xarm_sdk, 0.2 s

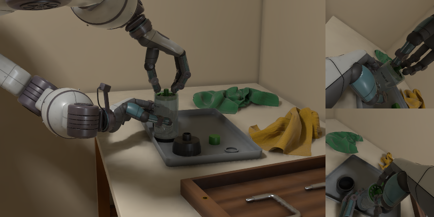R 718 -297 161, 0 0 -100, 97 -24 0, 27, tips 22 33 153, 30 83 154, 6 78 154. L 710 -295 71, 91 -33 -24, -34 -94 0, 63, tips 22 -16 153, 30 -99 155, 6 -100 155. Camera 136 -1519 498, 41 87 -29, 91 -42 0
right.set_servo_cartesian([717.8, -296.8, 160.8, 179.9, 0.0, 76.0])
right.set_gripper_position(193)
right.move_thumb(21.6, 33.1, 153.2)
right.move_index(29.8, 83.1, 153.8)
right.move_middle(5.6, 78.0, 154.0)
left.set_servo_cartesian([710.5, -295.3, 70.6, 179.1, -76.1, -19.2])
left.set_gripper_position(448)
left.move_thumb(21.8, -16.2, 153.1)
left.move_index(30.0, -98.7, 154.7)
left.move_middle(6.5, -100.1, 154.6)

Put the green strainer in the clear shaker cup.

right.set_servo_cartesian([717.7, -296.9, 164.3, 179.9, 0.0, 76.1])
right.set_gripper_position(164)
right.move_thumb(21.7, 36.9, 153.7)
right.move_index(29.8, 82.0, 154.4)
right.move_middle(5.6, 78.4, 153.9)
left.set_servo_cartesian([710.3, -295.3, 70.2, 179.2, -76.1, -19.3])
left.set_gripper_position(345)
left.move_thumb(23.2, -52.0, 145.2)
left.move_index(29.9, -76.4, 151.4)
left.move_middle(6.7, -87.8, 152.4)
